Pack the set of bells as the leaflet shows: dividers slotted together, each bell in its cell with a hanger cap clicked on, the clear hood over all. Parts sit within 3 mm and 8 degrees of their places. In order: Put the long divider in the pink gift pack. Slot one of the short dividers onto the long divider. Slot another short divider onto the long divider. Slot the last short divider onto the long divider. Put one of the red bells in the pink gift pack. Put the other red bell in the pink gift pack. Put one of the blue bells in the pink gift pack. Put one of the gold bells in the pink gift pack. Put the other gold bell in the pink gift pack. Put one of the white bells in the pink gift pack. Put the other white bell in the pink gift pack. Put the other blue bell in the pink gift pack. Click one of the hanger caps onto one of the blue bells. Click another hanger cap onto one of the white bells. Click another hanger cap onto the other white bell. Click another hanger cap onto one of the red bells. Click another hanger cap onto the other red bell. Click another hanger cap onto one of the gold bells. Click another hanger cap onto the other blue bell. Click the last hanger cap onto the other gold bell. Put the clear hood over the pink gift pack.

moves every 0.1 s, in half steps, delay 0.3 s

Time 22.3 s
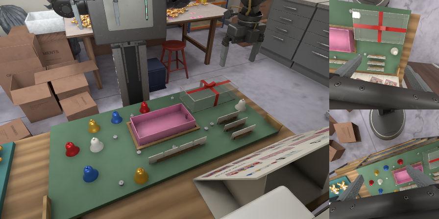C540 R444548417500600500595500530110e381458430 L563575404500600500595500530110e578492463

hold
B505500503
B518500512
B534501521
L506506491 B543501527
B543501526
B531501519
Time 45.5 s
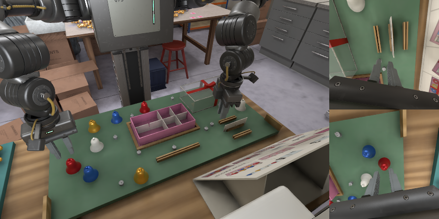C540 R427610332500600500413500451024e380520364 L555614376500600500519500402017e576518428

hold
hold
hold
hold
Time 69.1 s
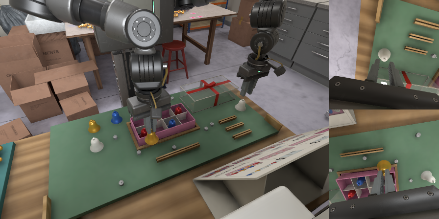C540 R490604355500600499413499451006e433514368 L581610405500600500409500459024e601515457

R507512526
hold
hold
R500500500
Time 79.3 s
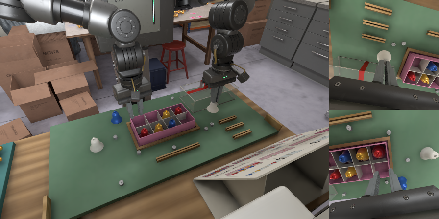C540 R469608368500600500413500451024e413514363 L541606389500600500409500459006e577512431

R410500451 L423498468
R420500455 L445508478
R436506466 L473510490
R454512474 L491504496
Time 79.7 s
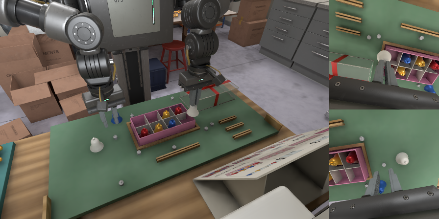C540 R450608358500600500413500451024e394515363 L521604380501600500409501459006e561512422

R474512486
hold
hold
hold
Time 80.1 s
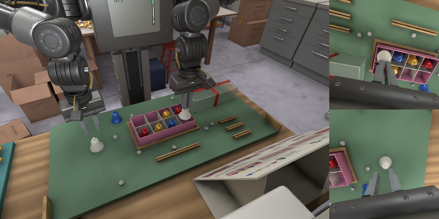C540 R440610352500600500413500451024e385517364 L518605379500600500409500459006e558514420

hold
R502510498e504498499 L500512500
R503522496 L502528502
R501534496 L502546502
R500536498 L502556500
R500528500 L500546500e496528491
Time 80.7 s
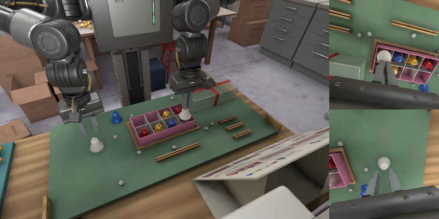C540 R440611352500600500413500452024e386517363 L518607379500600500409500459006e558515419

R502518500500500500476 L498528500500500500515e497514495
R502508502 L498510500e500500500
hold
hold
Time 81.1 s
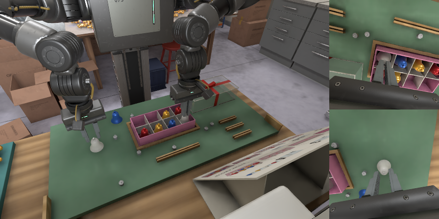C540 R440617351500600500412500452024e387521362 L518616379500600500409500459006e558520418

L500500500
hold
R500494500 L500494500500500500506
R507462506 L502468500500496500500
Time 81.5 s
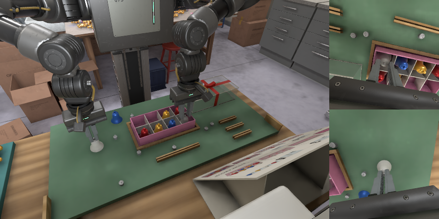C540 R440618352500600500412500452006e387521362 L518617379500600500409500459021e557521418

R521432515 L508444502500488500500
R552428535 L526452501500468500500
R581450554 L546482504500448500500
R601474564e592476499 L559506500500436500500
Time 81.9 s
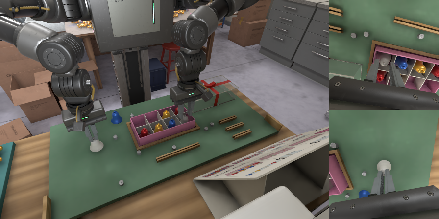C540 R441614352500600500412500452006e387517363 L518613379500600500409500457027e558517419

R609486566e602482501 L564516497500434500500
R601492562e601490505 L562516499500436500500
R592492560e594494509 L557514502500434500500
R573502550 L557514502500434500500
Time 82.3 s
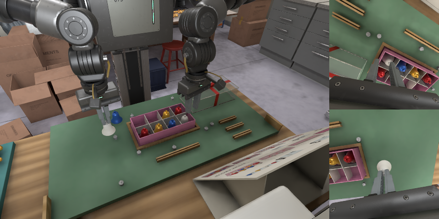C540 R456605362500600500412499452005e403512363 L527610379500600500429500429027e566518422

R554512536 L555516499500436500500
R529514518 L551524498500438500500
L539530498500444500500e517516508
L522522501500462498500
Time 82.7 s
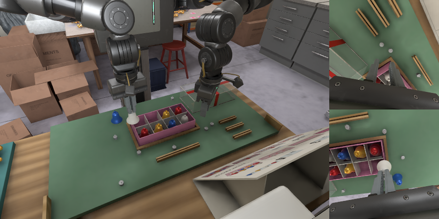C540 R473604373499600500412499452005e419512365 L538613379500600500467500406027e573523425

hold
hold
hold
hold
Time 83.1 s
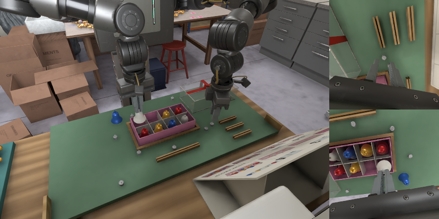C540 R476606374500600500412500452005e420513365 L545617379500600500499500400027e575525426

R500512500
R500526500
R500546500
R500554500
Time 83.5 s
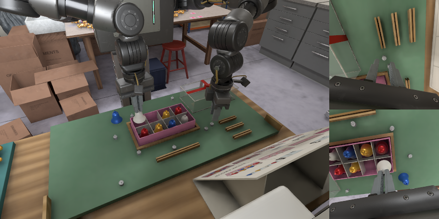C540 R476606374500600500412500452005e420513365 L545617379500600500499500400027e575525426

R500546500
R500528500500500500514
L500500500
hold
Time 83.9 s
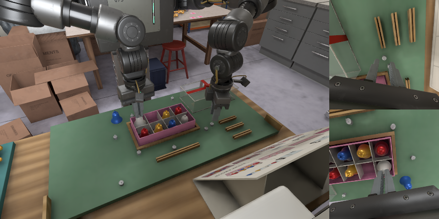C540 R476615374500600500412500452006e422520363 L545617379500600500498500400027e575525426

hold
R500494500500500500504
R498464502
R486436507
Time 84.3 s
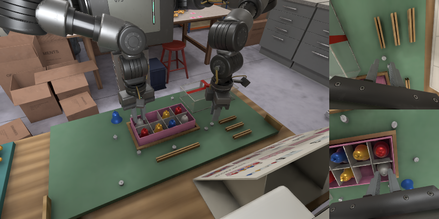C540 R476617374500600500412500452020e422521363 L545617379500600500498500400027e575525426

R454442523
R419474538e429474496
R401496545e422486494
R403504543500500500500
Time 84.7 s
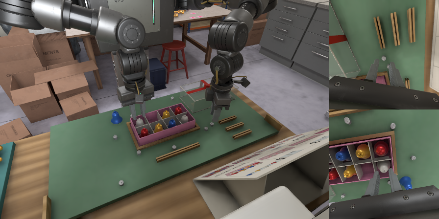C540 R474609375500600500412500452024e418515364 L545618379500600500498500400027e575525426

R423510537
R445516527
R468512516
hold
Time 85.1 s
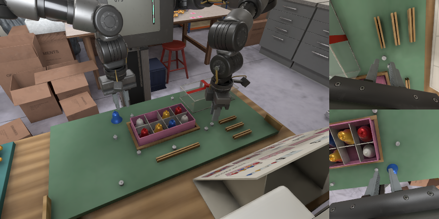C540 R456608383500600500412500452024e404514363 L545617379500600500498500400027e575525426

hold
hold
R500512498
R501524496
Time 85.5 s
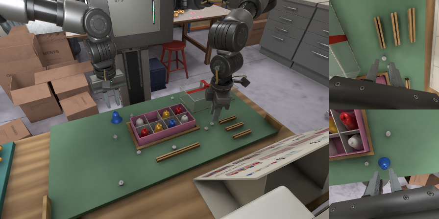C540 R450610386500600500412500452024e401515362 L545617379500600500498500400027e575525426

R501534496
R500536498
R500530500
R500518500
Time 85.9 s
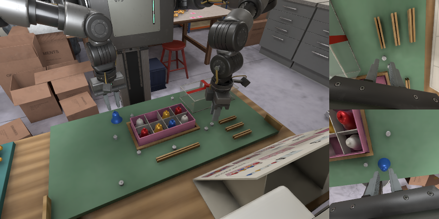C540 R451613385500600500412500452024e402518361 L545617379500600500498500400027e575525426

R500508500
hold
hold
R500498500500500500476
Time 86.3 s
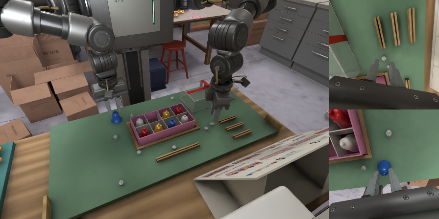C540 R451618385500600500413500452024e403522361 L545617379500600500498500400027e575525426

hold
hold
hold
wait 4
R502494500
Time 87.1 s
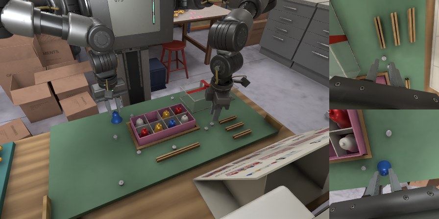C540 R451618385500600500413500452010e403522361 L545617379500600500498500400027e575525426

R506464501
R516430499e501438515
R546418493e527428520
R578432490
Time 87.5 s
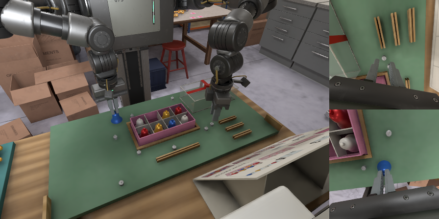C540 R451617385500600500412500452006e403520361 L545617379500600500498500400027e575525426

R605460485
R618482482
R614498481
R606502483
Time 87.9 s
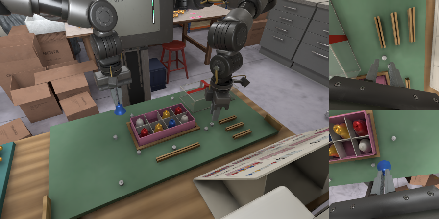C540 R461603384500600500413500452006e412509365 L545617379500600500498500400027e575525426

R580514490
R557524493
R527522496
hold
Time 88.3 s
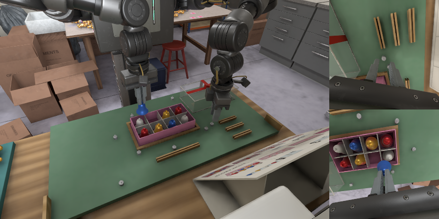C540 R483602380499600500413499452006e430511368 L545618379500600500498500400027e575525426

hold
hold
hold
R500512500
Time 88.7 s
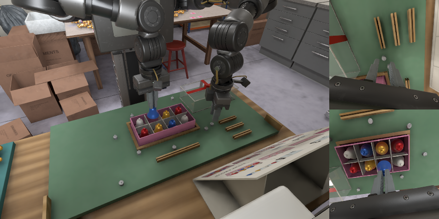C540 R488606380500600500412500452006e433513368 L545618379500600500498500400027e575525426

R500528498
R500548500e511528496
R500554500
R500546500
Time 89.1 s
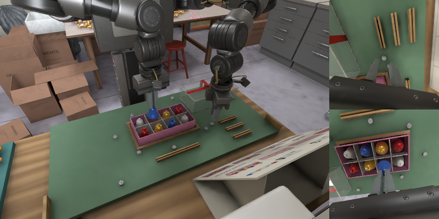C540 R488607380500600500413500452006e433515368 L545617379500600500498500400027e575525426

R500528500500500498514
R500512500
hold
hold
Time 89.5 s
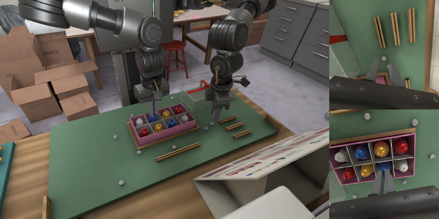C540 R488616380499600500413500452006e435521367 L545617379500600500498500400027e575525426

R500494502500500500506
R498464502
R489440506
R457456520
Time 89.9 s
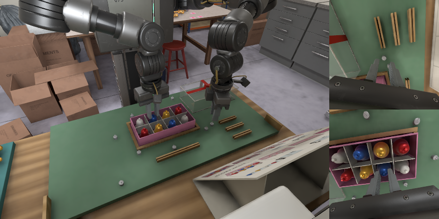C540 R488617380500600500413500451025e434521367 L545617379500600500498500400027e575525426

R423496537
R407526542
R412534539e448516483
R432534533
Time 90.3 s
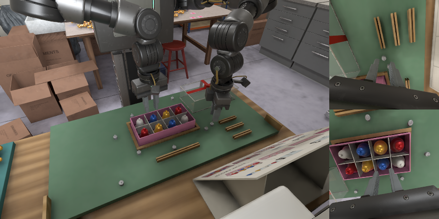C540 R483609382500600500413500452026e427516366 L545617379500600500498500400027e575525426

R452530525
R474520515
hold
hold
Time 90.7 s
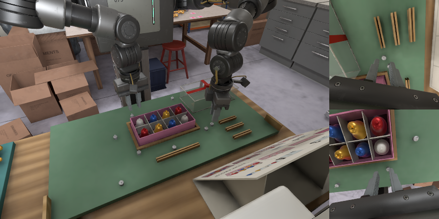C540 R467615389501600500413501451026e419520363 L545617379500600500498500400027e575525426

hold
R502516498
R503532496
R503546496
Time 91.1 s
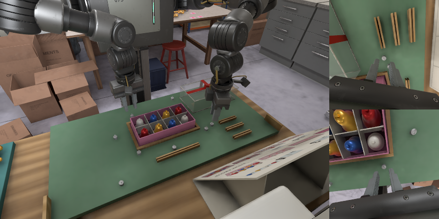C540 R465617390500600500413500452026e419521362 L545617379500600500498500400027e575525426

R500546498
R500536500
R500522500
hold
